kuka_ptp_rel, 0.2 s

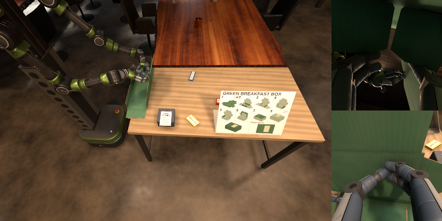R joints -9 6 95 54 -54 51, 673 -52 1004, 87 15 -47, 17 -99 0, 0, tips 0 -4 144, 12 4 145, -12 6 145. L joints 13 24 36 94 -65 152, 585 103 885, -6 -99 -11, 99 -5 -11, 50, tips 0 50 151, 12 -19 144, -12 -16 143. Torso joints 707. Base. Camera 938 -889 1817, -11 56 -82, 99 8 -7

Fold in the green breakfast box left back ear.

R: PTP_REL {A1 0.39, A2 2.32, A3 -4.13, A4 1.39, A5 0.86, A6 -2.29}
L: GRIP(47.8)
